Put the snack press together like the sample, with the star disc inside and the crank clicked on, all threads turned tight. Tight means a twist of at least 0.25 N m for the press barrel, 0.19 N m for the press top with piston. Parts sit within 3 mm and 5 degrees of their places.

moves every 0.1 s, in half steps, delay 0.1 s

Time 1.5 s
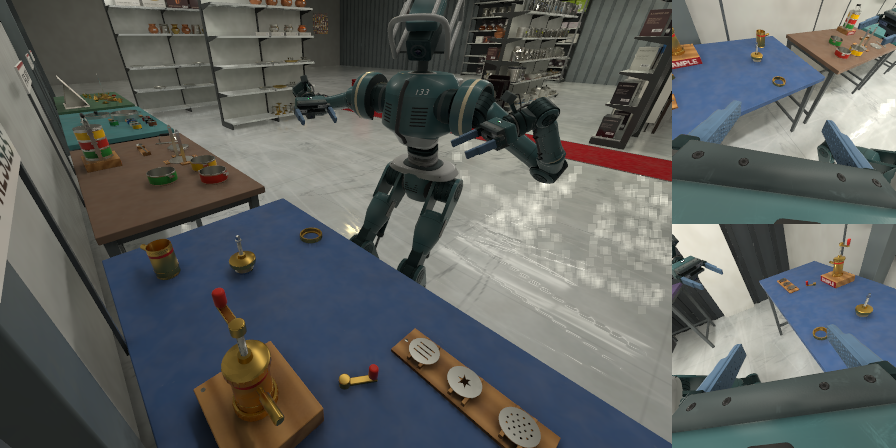C531 R481557522536535414408498461110e474565639 L581561454410543500502506600110e673589489

hold
R500494500 L500494500
R500480500e500482500 L500480500e499482498
R500464500e500464500 L500464500e500464500
R500456500e500456500 L500456500e500456500
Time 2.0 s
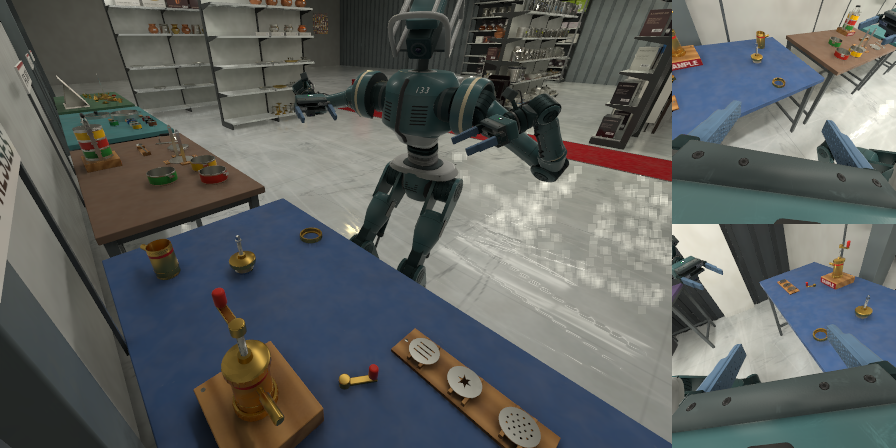C531 R481553522536535414408498461110e474563639 L581557454410543500502506600110e673587488

R500456500e500456500 L500456500e502456499
R500464500e501460502 L500462500e501460504
R500478500e503474501 L500478500e500474507
hold
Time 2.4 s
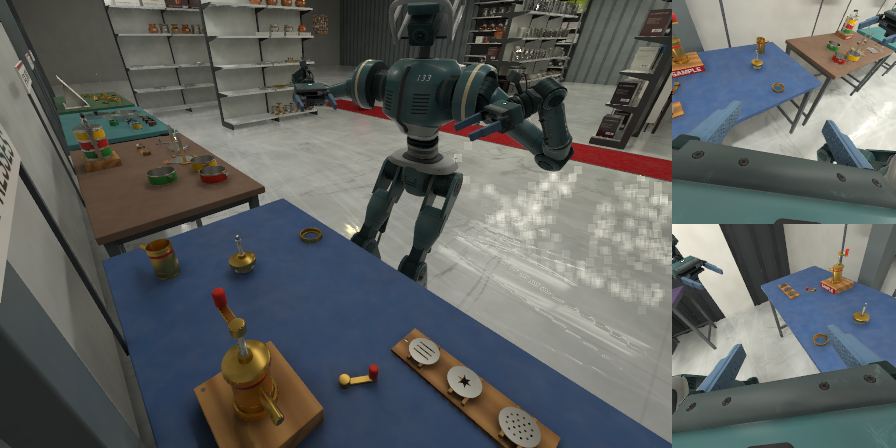C531 R481545522536536414408498461110e474553639 L581548454410543499502506600110e673578488

hold
hold
hold
hold
B503501500
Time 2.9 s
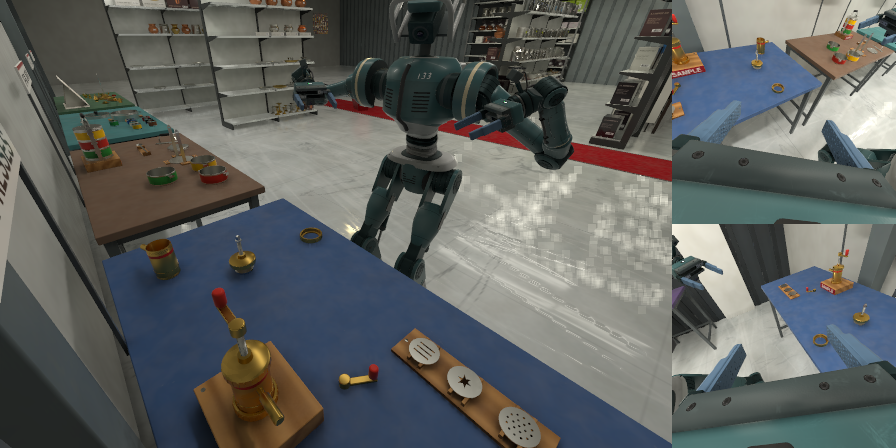C531 R481545522536535414408498461110e474552639 L581548454410543500502506600110e673577489

B510503501
B522505502
B534508502
B543510503
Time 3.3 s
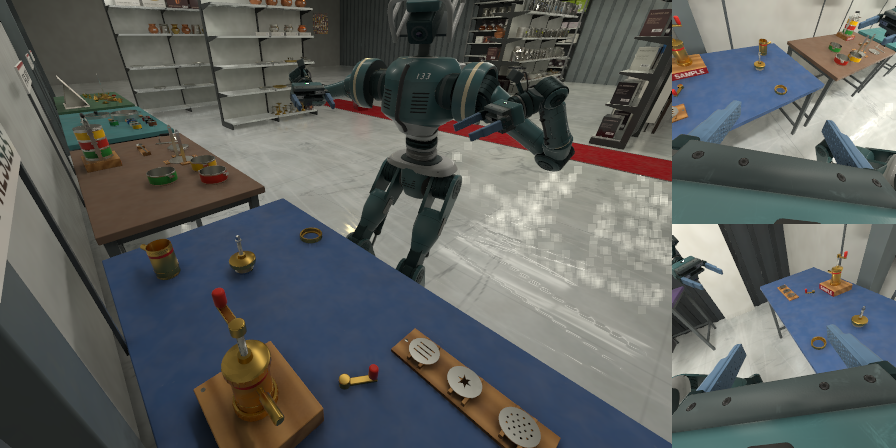C531 R478544517536535414408497460110e471552635 L578548448410543499502506600110e671577485

B551513503
B557514504
B561515504
B563516505
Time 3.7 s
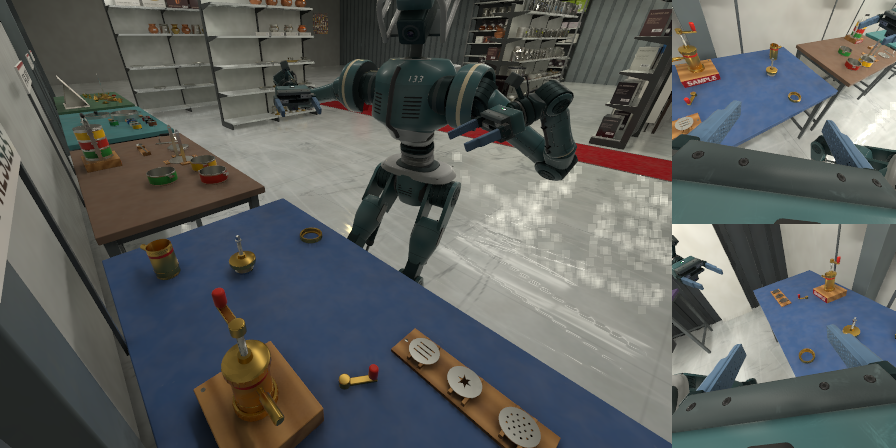C531 R467545495537536414409498459110e460552614 L568548427410543498501506600110e661577466

B562516504
B559514504
B554513504
B547512503
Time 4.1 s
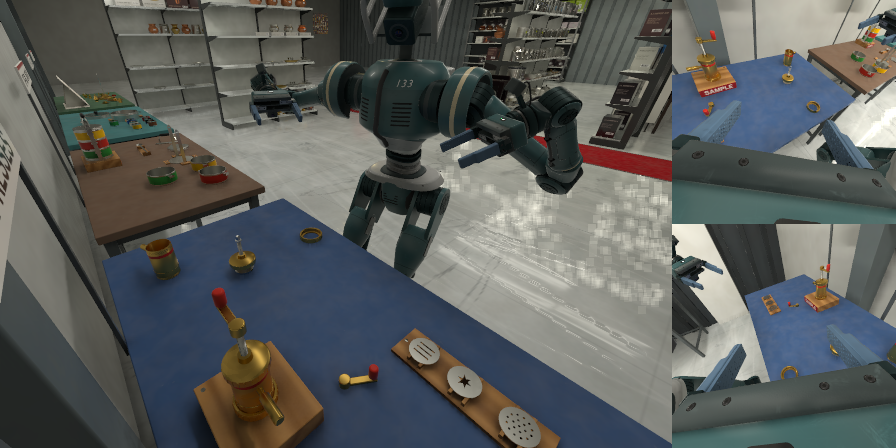C531 R454545469538536415409498458110e446552588 L556548403410543497500506600110e649576443

B538510503
B528507502
B517504501
hold
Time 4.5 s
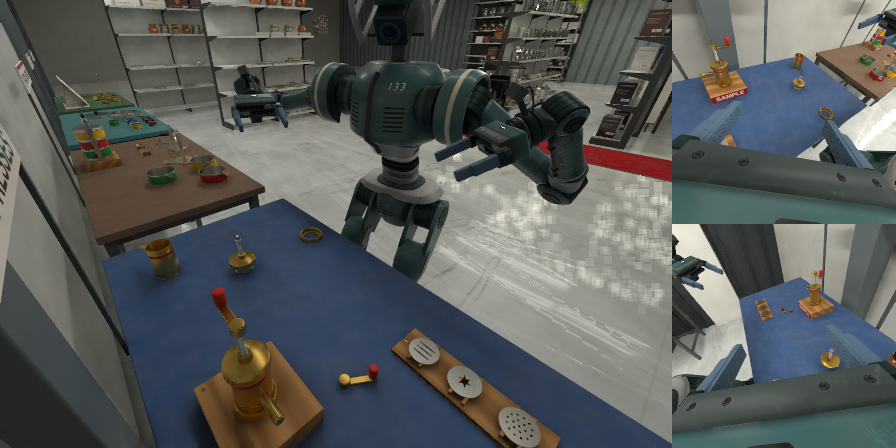C531 R447545454539536415410498457110e437552571 L549548389410543497499506600110e641576428

hold
R501504502500500500482 L502502499500498500462 B500500500
R495530496503496501500 L504520478502492499500
R492560491506494501500 L508542454501484497500
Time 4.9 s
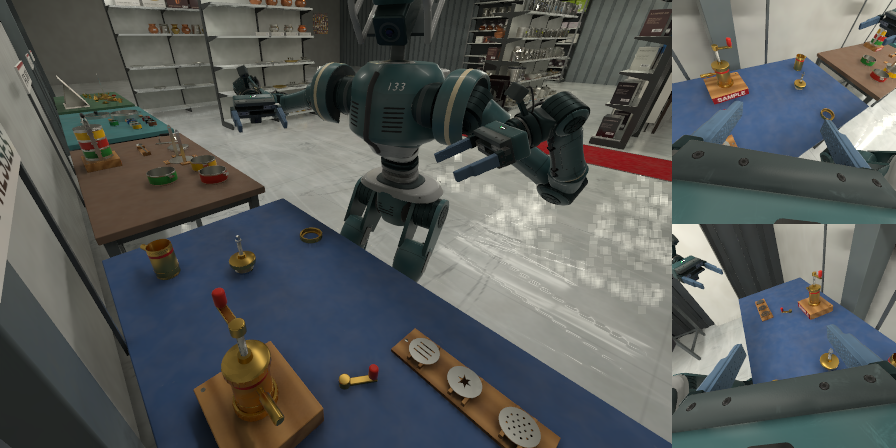C531 R447546453539536415410498457106e436552570 L549549388410543495498506600101e640576426

R506582494507492503500 L509558438502478496500
R519598499508490504500 L511570430502474496500
R529606500508490504500e501496502 L512578424501470494500
R534604501508490504500 L511582427503468493500
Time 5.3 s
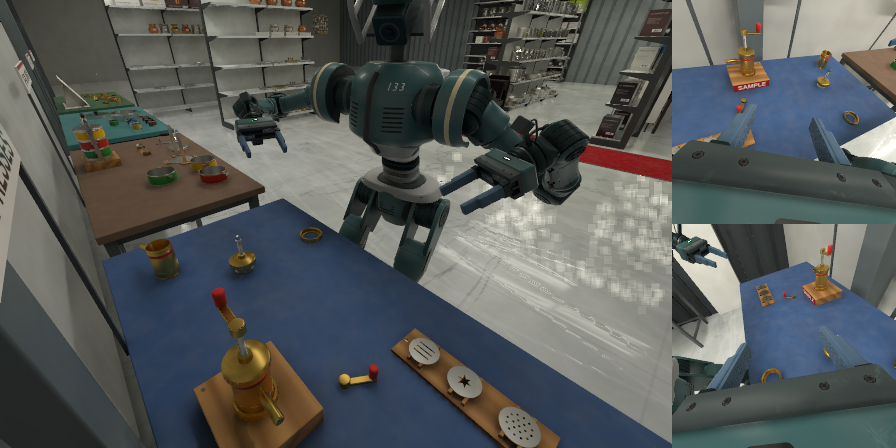C531 R449565452544541420413498451092e436553570 L551563373413546481481504598072e640579431

R539600505508490504500 L511582430504468495500
R543598507508490504500 L509584431504468495500e497506509
R549596508508490504500 L509584434504466495500e495508503
R553594510509488503500 L510582436504466495500
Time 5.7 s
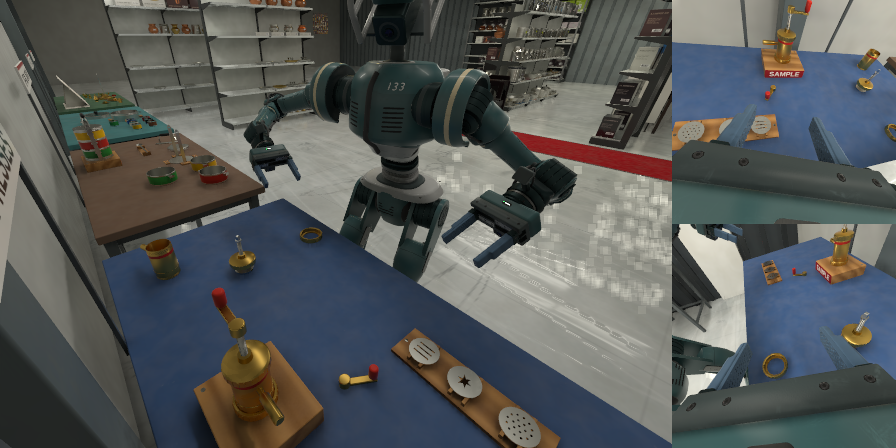C531 R457587453549547426417498444092e435553569 L553581358422550463458503591072e639581435

R549596508509488503500 L510580433504466495500
R539598505508490504500 L511580430505466497500
R531588503506490506500 L512580429505466497500
R524570503505492504500 L512578432505468497500
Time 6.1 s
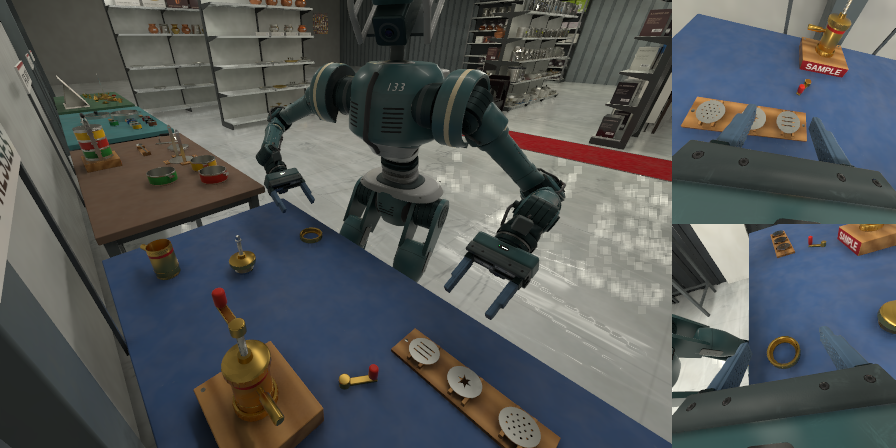C531 R467608454553552433422499437092e438565565 L556599343435554446437501578072e635585433

R511538502504496502500 L510568440503472498500
R503512501 L509554453503478498500
L505528472502488499500
R500500500 L502508492
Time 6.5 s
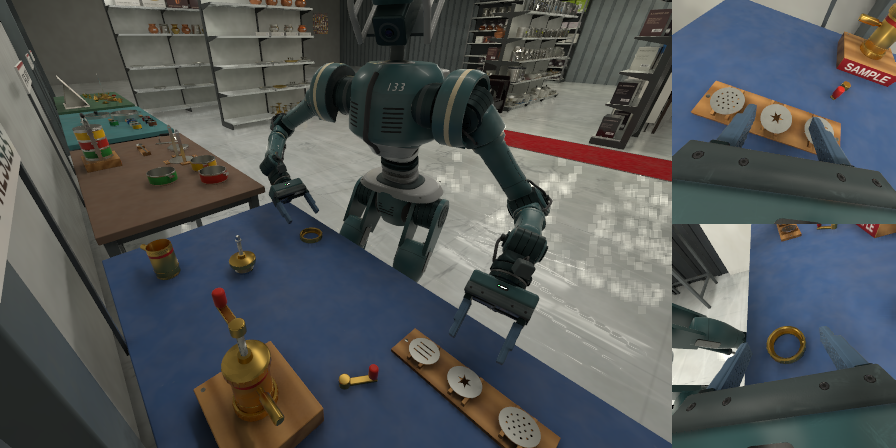C531 R469615454554554436424500435092e440571563 L558612331447557437424500565072e626593430

hold
hold
R510520491
R519540482
R523548480
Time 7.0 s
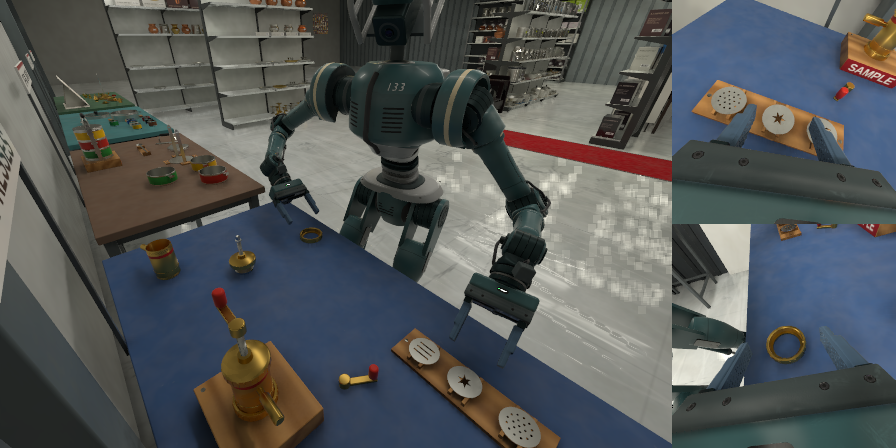C531 R470617454554554436424500435092e441573563 L558613331447556437423500564072e625594430

R521548481
R516540484
R509526489
R506514494
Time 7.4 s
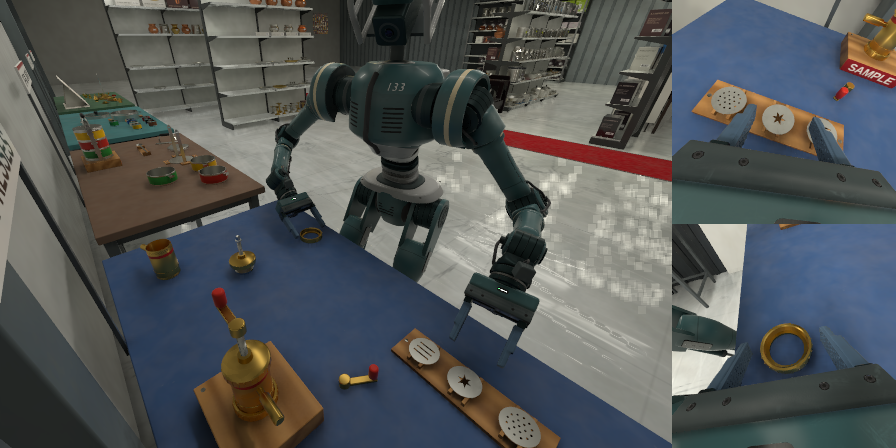C531 R475627449554554436424500435092e445582558 L558613331447556437423500564072e625594430

hold
hold
hold
R500500500500500500473
hold
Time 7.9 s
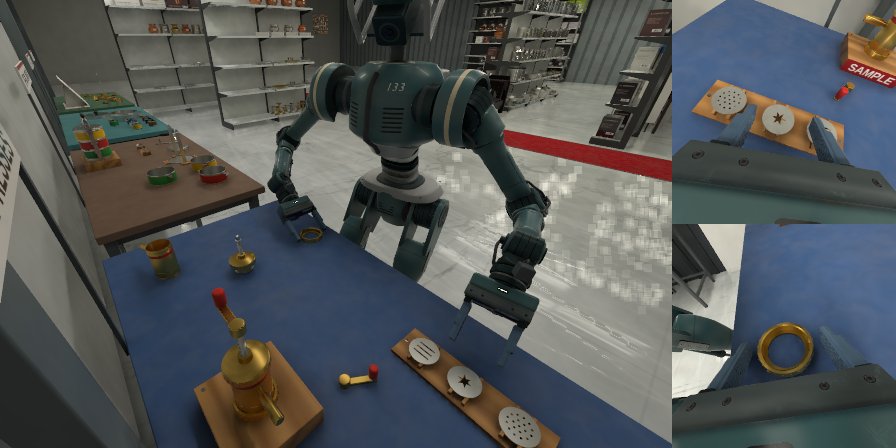C531 R475629449554554436424500435092e446583557 L558613331447556437423500564072e625594430

hold
hold
hold
hold
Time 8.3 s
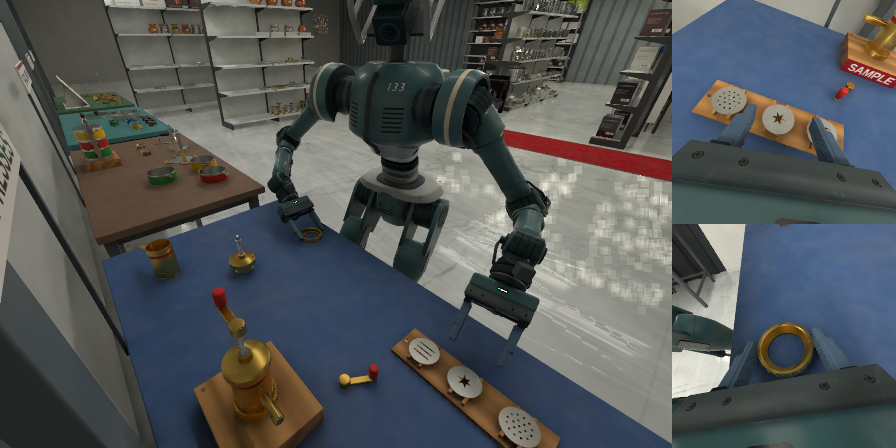C531 R475629449554554436424500435073e446583557 L558613331447556437423500564072e625594430

R500490500500500500492 L496510493
R499474498 L490530482
R497470478500504500500 L486542476
R497478442500512500500 L484546477
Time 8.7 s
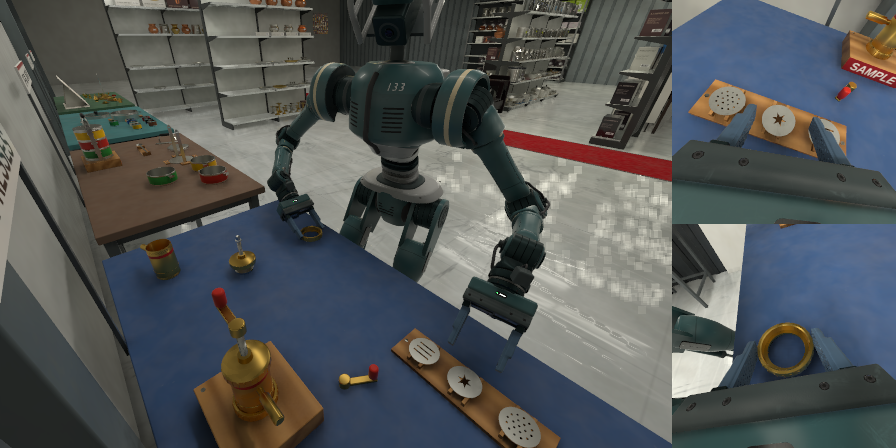C531 R475626449554555436424500435072e445582558 L557616329447557437423500564072e624594428

R496488416499518498500 L485540481
R494496405499520498500 L488530486
R494500402500520500500 L493518493
R494500402500520500500
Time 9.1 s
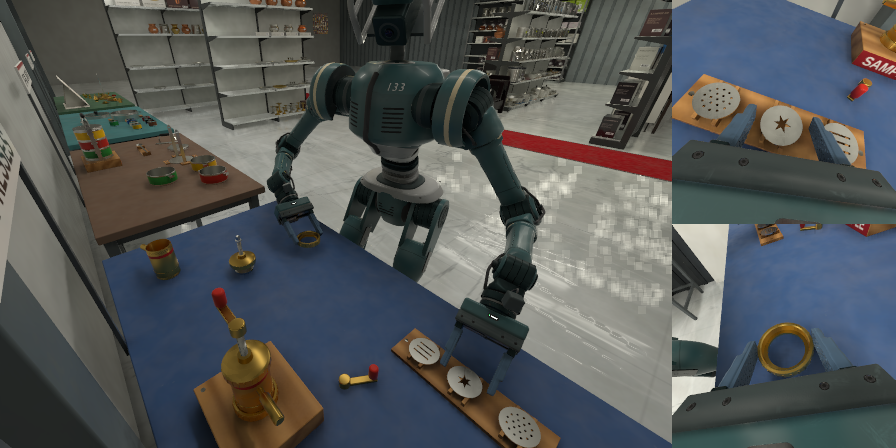C531 R474624432547554430417500444072e447591546 L554624325447556437423500564072e620597425

R494500405500520500500
R493502408498520501500 L500500500
R496510426498516501500
R499524460500508500500
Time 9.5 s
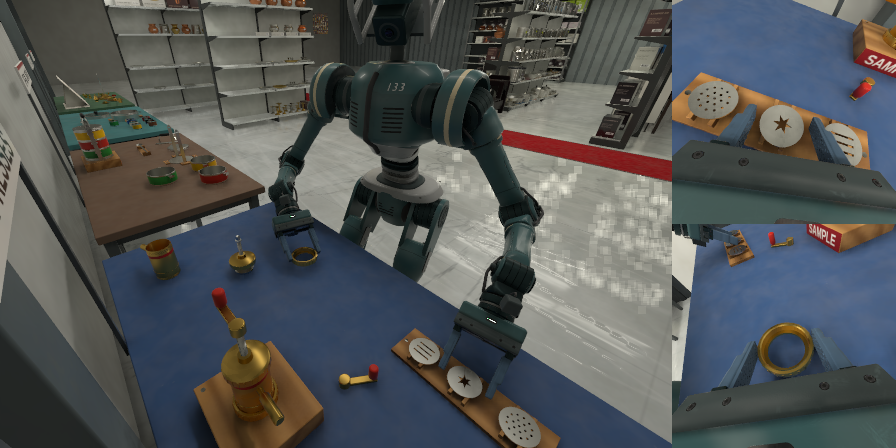C531 R473624411536554424410500457072e452600528 L553625324447556437423500564072e619597425

R498528487500504500500
R499520498
R500510500
hold
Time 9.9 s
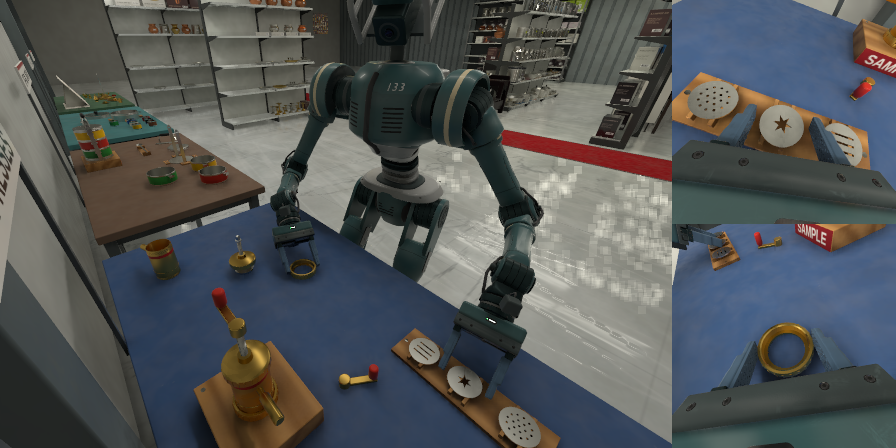C531 R473629406532554422408500461072e455602524 L553625324447556437423500564072e619597425

R498502501500500500504
hold
hold
R500502500
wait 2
R500502500501500502513 L500500500500500500483
hold
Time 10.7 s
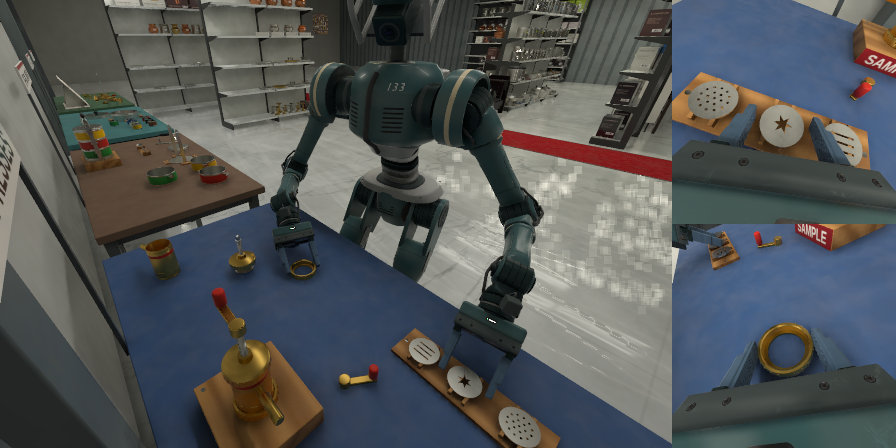C531 R473629406533554422408500461071e455602524 L553625324447556437423500564072e619597425

hold
hold
hold
hold
R498490504 L500490500500500500496
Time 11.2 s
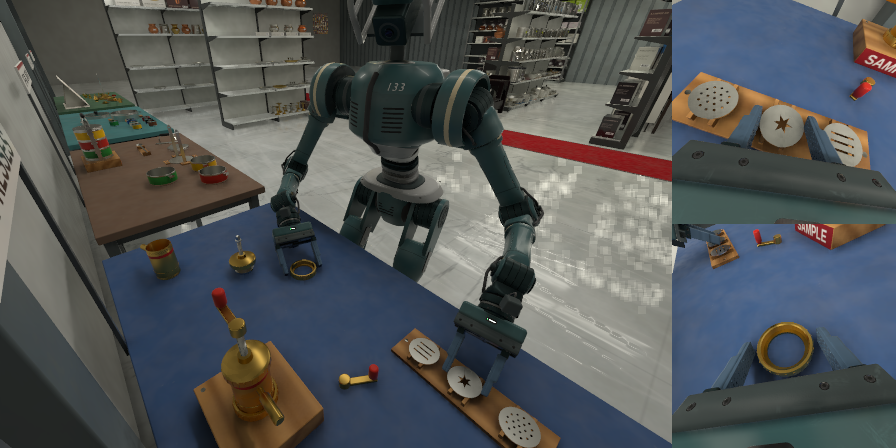C531 R473629406532555423408500461084e456602524 L553625324447556437423500564058e619597425

R495472513 L498474501
R486450526 L482462517500508500500
R476430536 L457462543500520500500
R467420544499502498500 L439470563500530500500
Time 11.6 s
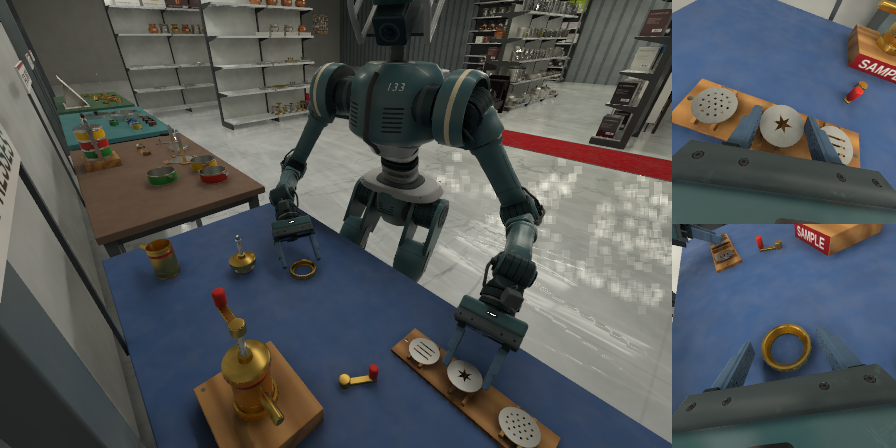C531 R471623409532555423408500461084e453601526 L552620326446556438425500566058e620596425

R458418548499504498500 L428482572500534500500
R445428544500504500500 L424492578500534500500
R426440538500504500500 L424496578501534502500
R411458529500506500500 L426498576501536502500
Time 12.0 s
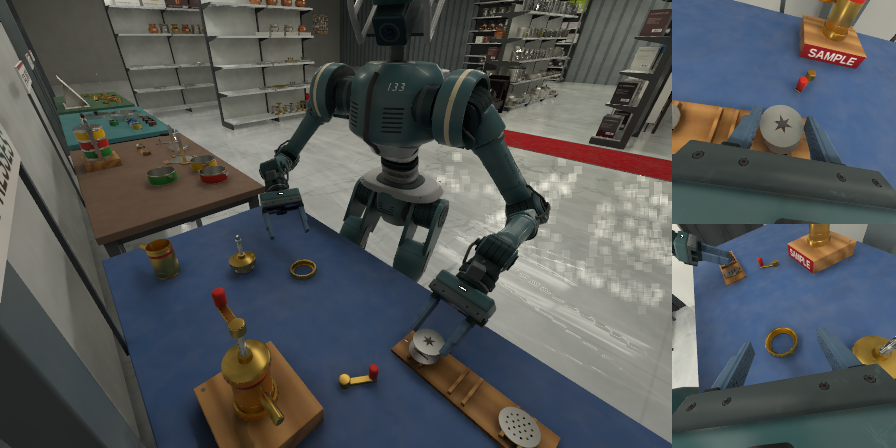C531 R462606419530554422407500464084e445594535 L537616341433557452442501582058e623594424

R400478519500508500500e474468522 L426498576500536500500
R392492512500508500500e482478512 L427498578500536500500
R390500509500508500500 L427498578501536502500
R392502508500508500500 L429498577500534500500
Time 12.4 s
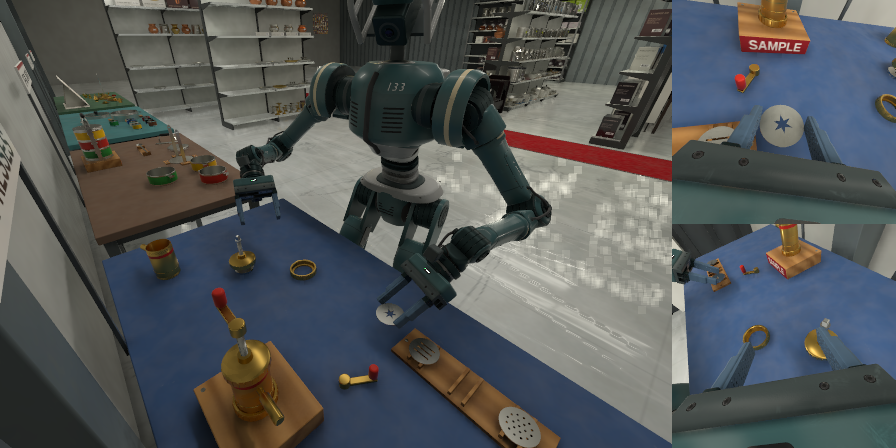C531 R441600424526554420405500469084e439586540 L521616358423557471466500594058e621594421

R392502508498508501500 L429498577500534500500
R392502508498508501500 L429500577500536500500
R390502509500510500500 L430502579501536502500
R391502506500510500500 L432504577501534502500
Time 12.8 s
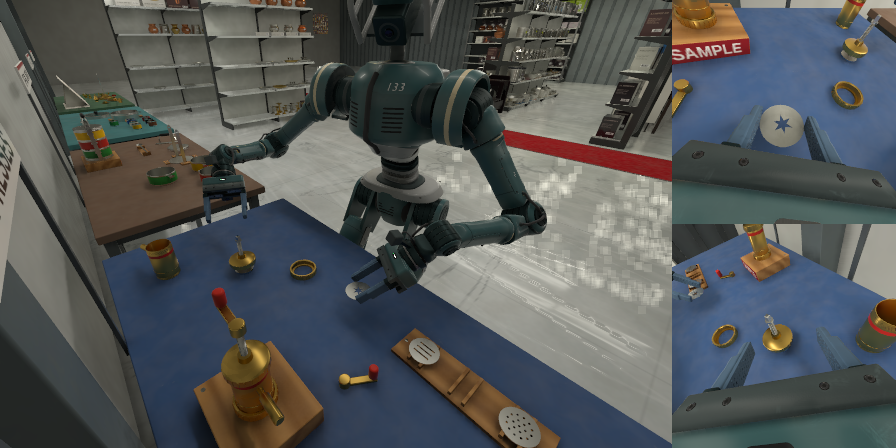C531 R417600426522553418403500474084e435583539 L505616375418557493491501600058e615595415

R392502501500508500500 L433508576500534500500
R393502488500508500500 L437514571500532500500
R398502470501508502500 L448520559500526500500
R412502458501508502500 L466516540500518500500
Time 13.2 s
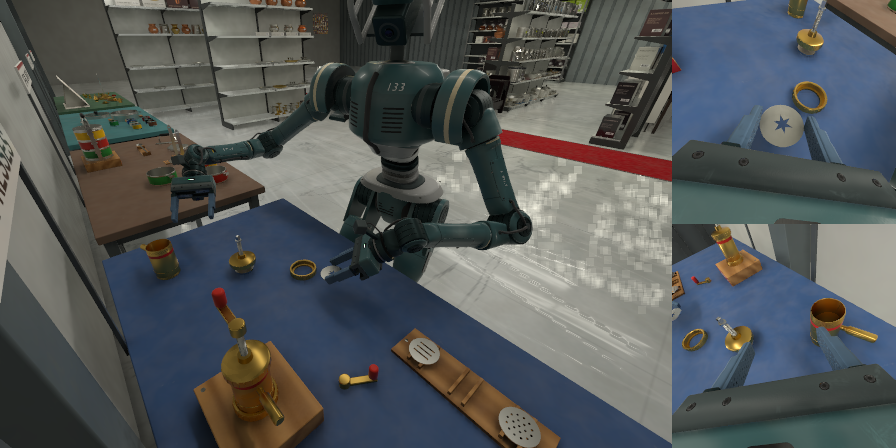C531 R393600426517552417402500480084e430581530 L490618391419557514517500599058e604599411

R433500454
R458500463500504500500 L498502501
R480502482
R495502496501502502500
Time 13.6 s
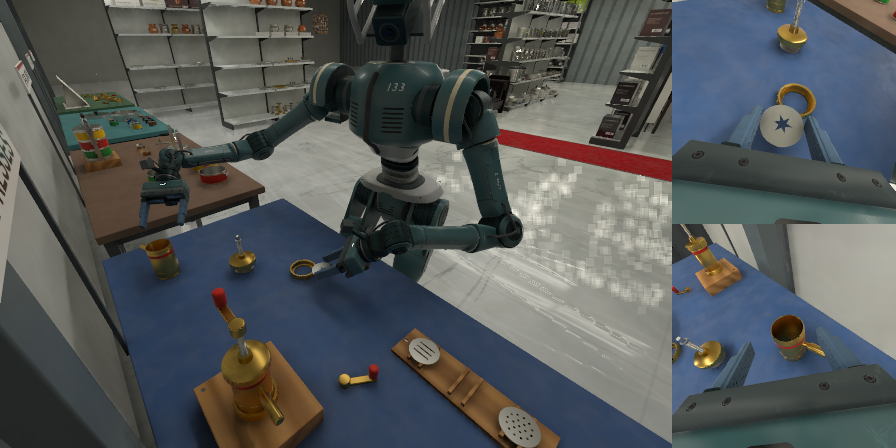C531 R378599417515552416401500483084e426576514 L486620396420557520525500597058e600600410

hold
hold
R504512485 L483504511
R507520471 L467508522
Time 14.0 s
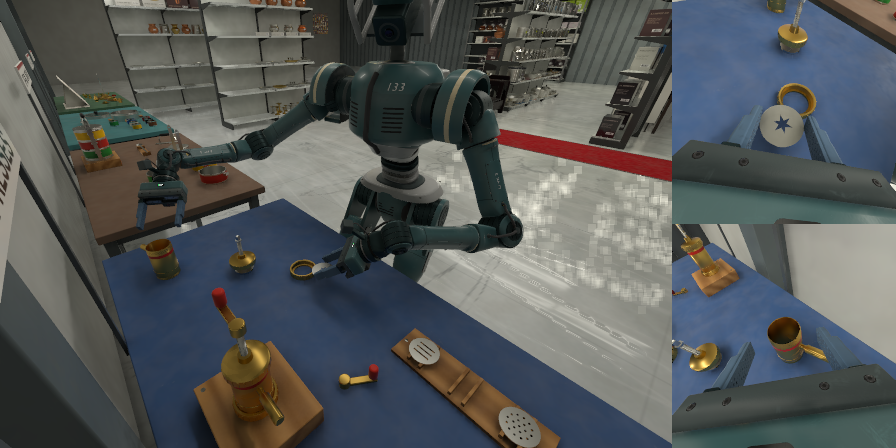C531 R378600416514552416401500484084e426576513 L486620396420557520524500597058e600600410

R509526460 L454512529
R510528457 L450514534
R508530466 L454510531
R504528478 L464506525e465512519
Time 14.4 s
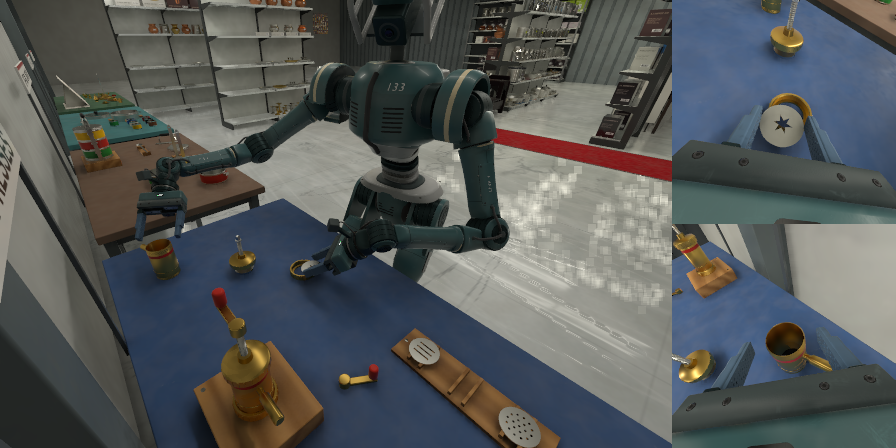C531 R380605408514552416401500484084e427576506 L477623402420557520524500597058e592604413

R503522486 L478506515
R503518491 L493508507
R501510494 L498506501
hold
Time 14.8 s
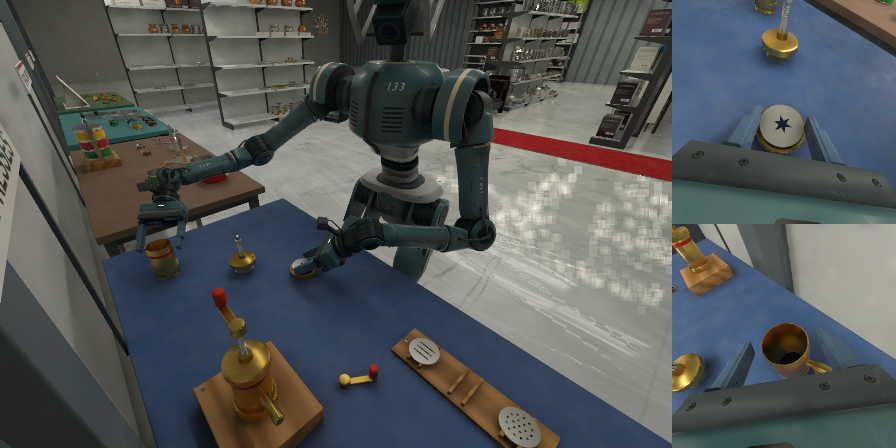C531 R381610405514552416401500484084e429577502 L472625406420557520524500597058e587605415

hold
hold
R501500502500500500466 L502500499500500500514
hold
L500500500
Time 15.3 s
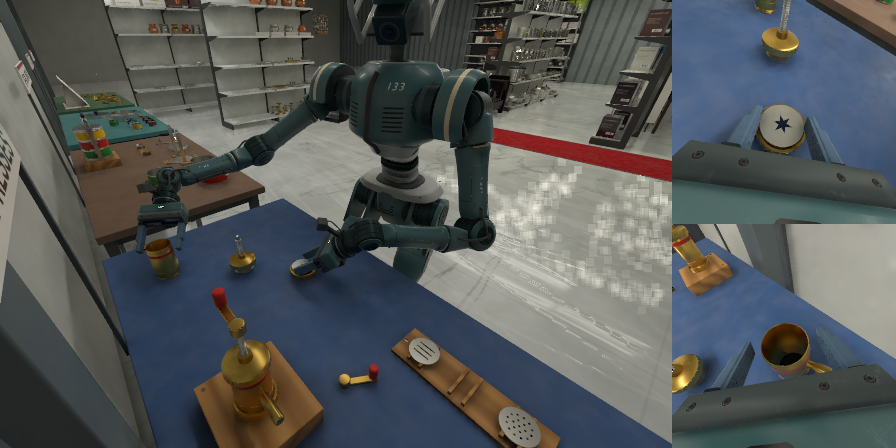C531 R381610404514552416401500484084e429577501 L472625406420557520524500597058e587605415

hold
hold
R500502500
hold
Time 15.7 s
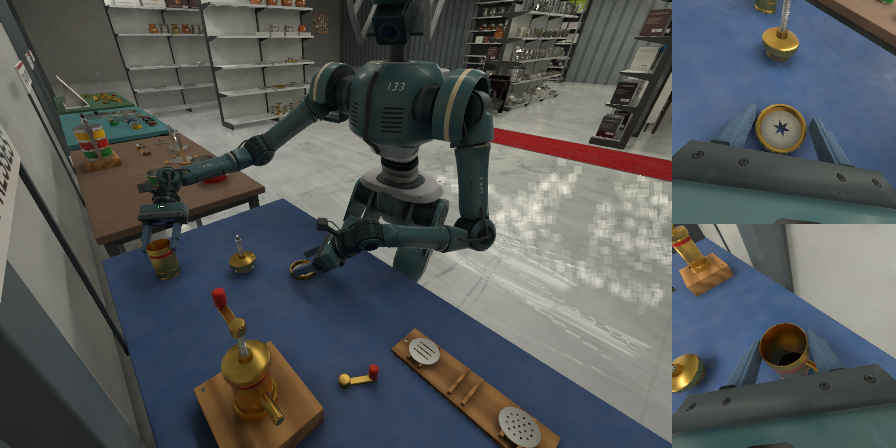C531 R381610405514552416401500484059e429577501 L472625406420557520524500597072e587605415

hold
R500492500 L507490496499500498500
R500476500 L518472490498500494500
R511462517 L528464484497500485500
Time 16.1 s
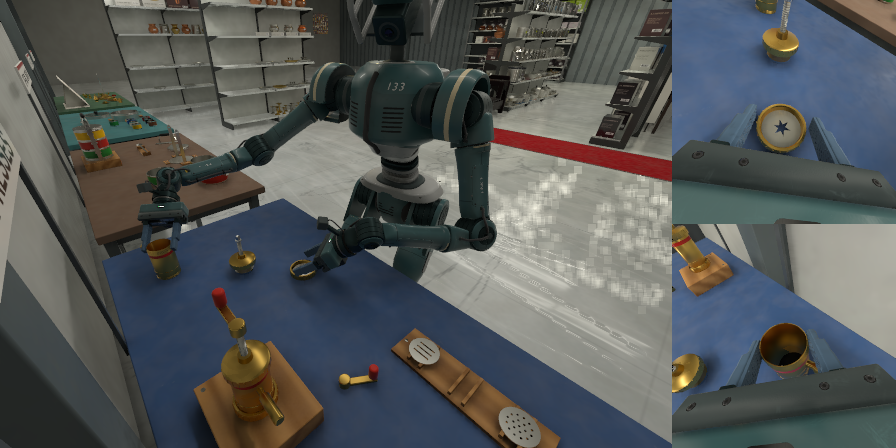C531 R381610405514553416401500484059e429577502 L473623405421558520524500597072e587605415

R532466548e504528574 L534466475494500473500
R551480572497498499500 L536472468491500465500
R558488579497496499500 L538472467491500465500
R566492576499494498500 L538472467491500465500
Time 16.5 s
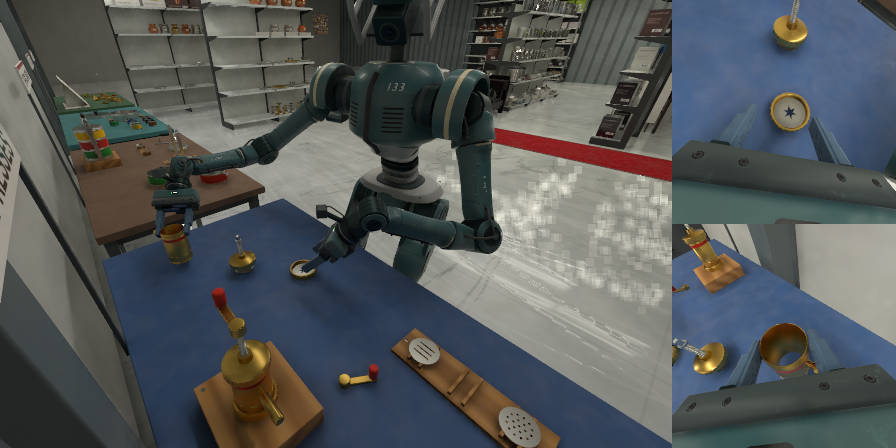C531 R388604416514552416401500484059e430581516 L480616400434574516524500597072e586602407

R574494571 L538472467490500463500
R581494559500496500500 L538472467490500463500
R588494549498496501500 L540472466491500465500
R595494537497496499500 L540472466493500464500
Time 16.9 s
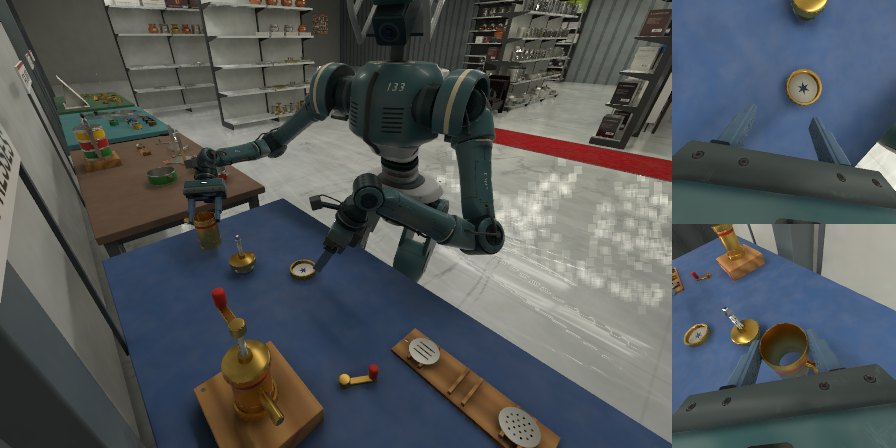C531 R405603430516553417402500481059e434582538 L488610392456589510524501597072e580595395

R599496525499494498500 L540470466491500462500e471452450
R600496512 L540470466490502463500e478442445
R602494504499496498500e522506529 L540468466491500465500e481438447
R595494498497496499500 L536470468492500467500e483442456
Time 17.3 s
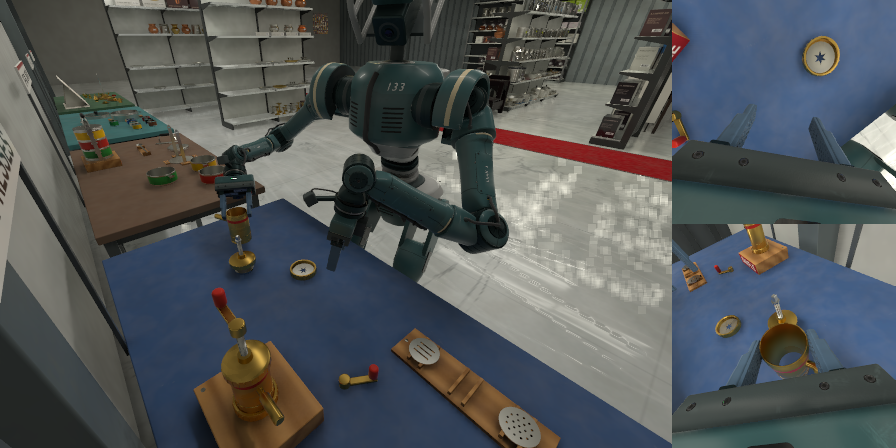C531 R426603435518553417402500478059e439581551 L497603385482598504525500597072e574585385

R578494498 L531474472493500471500e487448466
R554496497500498500500 L521482481495500482500e493462476
R525498498 L512492492497500492500
hold
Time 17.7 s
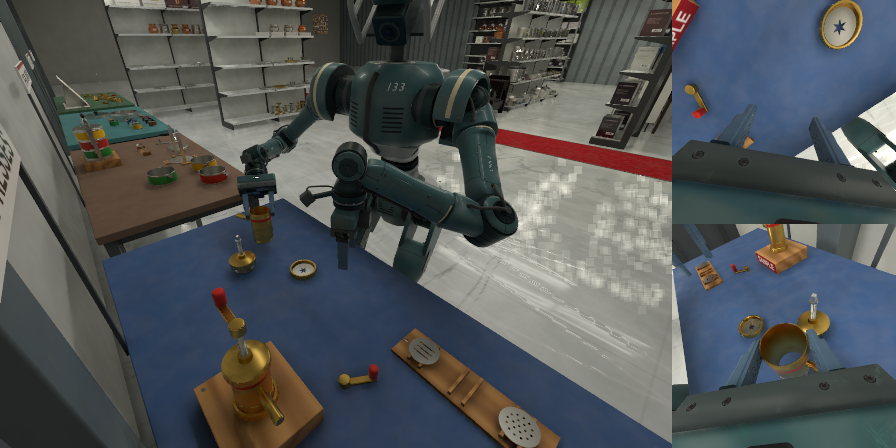C531 R441603434520552417403500477059e443583554 L503598380499600500524501597072e572574377

hold
L498500501
hold
hold
L498500501
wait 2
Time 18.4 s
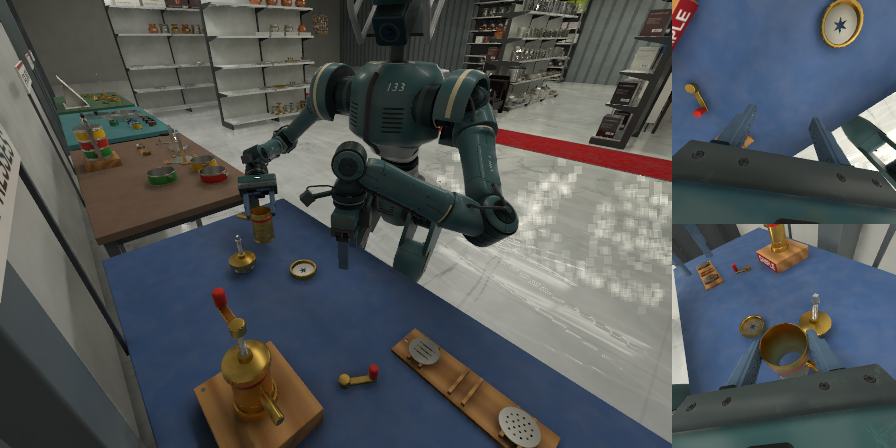C531 R441603434520552417403500477059e443583553 L503598380500600499524501597072e571573377

hold
R519500485 L500500500500458500500e507476486
R538502467 L500500500500418500500e515450473
R554502454 L502500499500402500500e518438469
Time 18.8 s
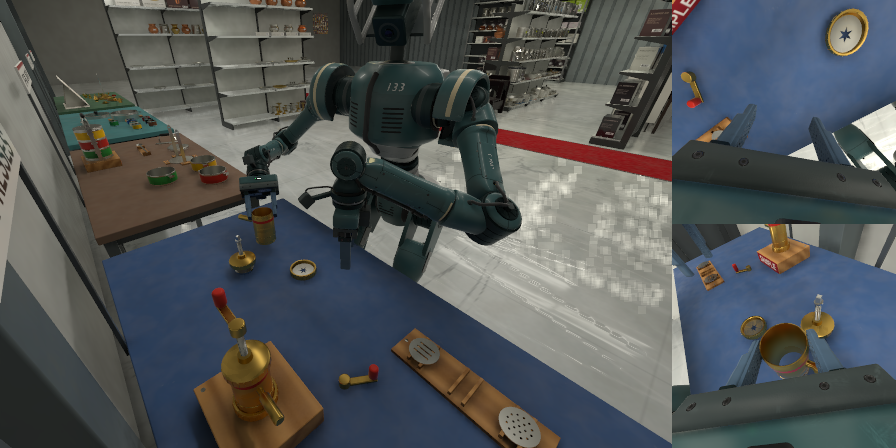C531 R444603432520553417403500477059e443584552 L502598380500600499504501600072e572571376

R561502447 L502502499500400500500e517436472
R564504445 L500500500501400502500e513448479
R562504446 L500500500501400502500e508472490
R562504446 L500500500500400500500e503482493
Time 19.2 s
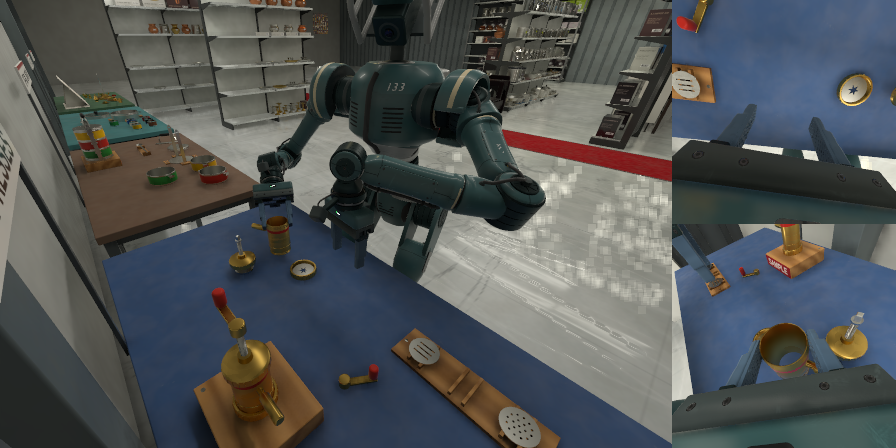C531 R457604420520553417403500477059e448594540 L502598380500600500435500576072e575559370

R559502448 L500500500500400500500
R550502456499500498500 L500498500498400501500
R538502467 L501500502500400500500
R526500478 L500500500500400500500e502496499
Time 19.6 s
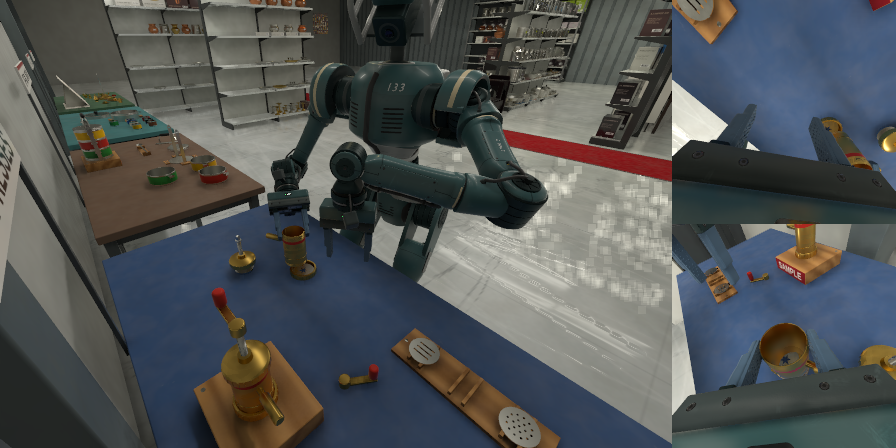C531 R468605409520553417403500477059e455602527 L503598380500600500401500511072e575557369

R517500486 L500502500500402500500e502486496
R510504493 L500500500498402501500
R503508498 L500498500498400501500
R500510500 L500500500500400500500
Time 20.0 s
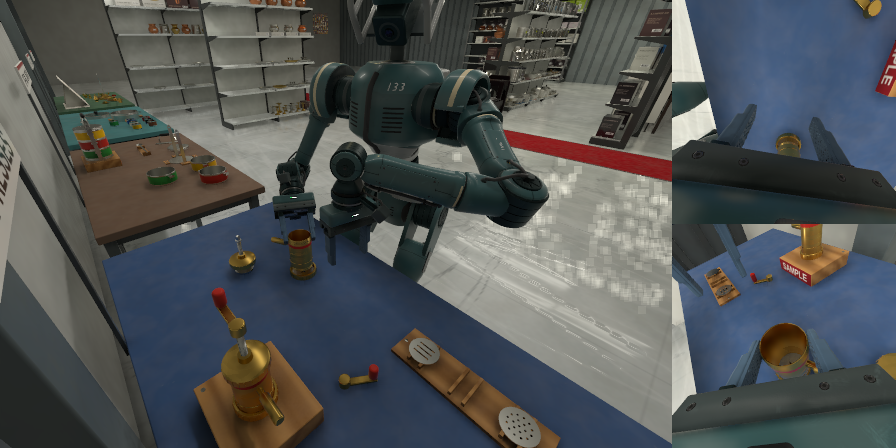C531 R472606406520553417403500477059e458604523 L503598380500600499420500440072e575557369

R500510500 L500500500500408500500
L501500502500444500500
L498498501500480500500
L500500500
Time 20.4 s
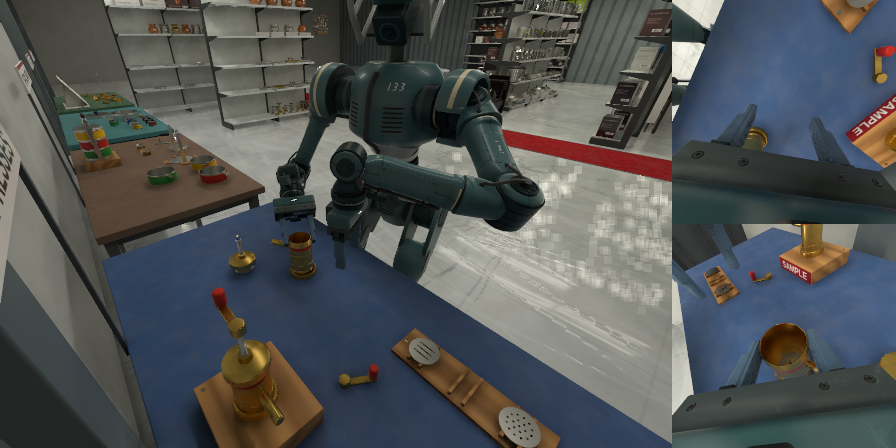C531 R472608406520552417403500477059e458604523 L503598380500600500462500408072e575559370

hold
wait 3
L502500499
hold
hold
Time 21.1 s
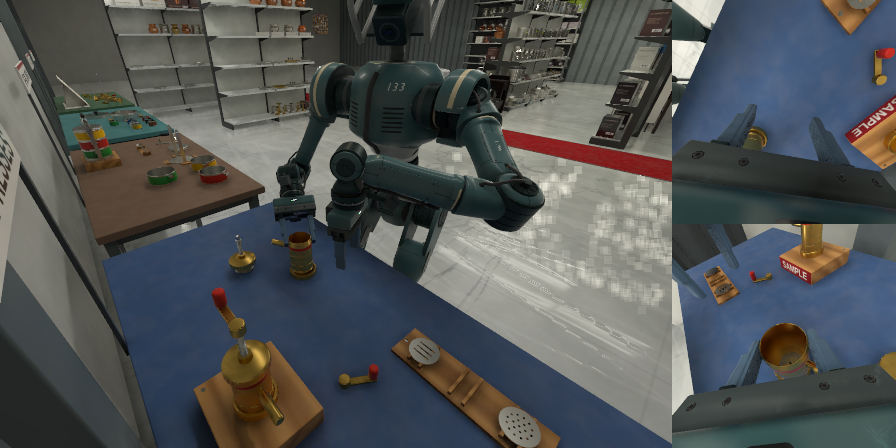C531 R472608406520552417403500477059e458604523 L503598380500600500462500408072e575559370

hold
R498502501500500500514 L500500500500500500508
hold
R500500500
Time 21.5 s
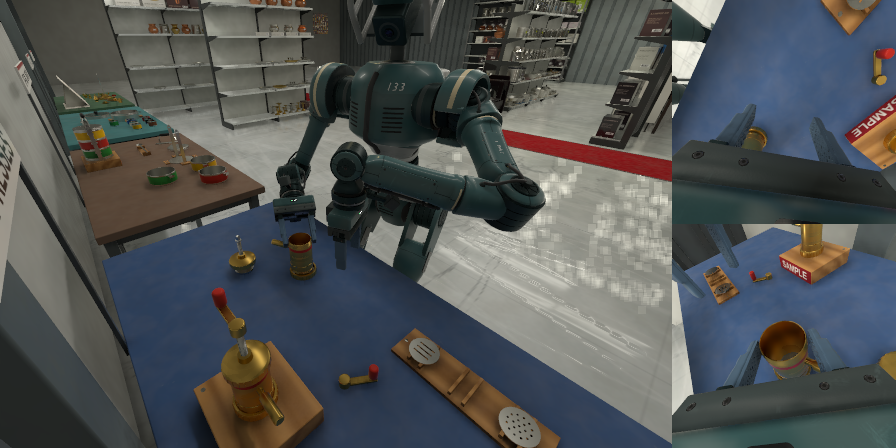C531 R472608406520552417403500477068e458604523 L503598380500600500462500408078e575559370

hold
R499494510 L488500511500502500500
R495482528 L467502530500508500500
R481472544 L443502548500514500500
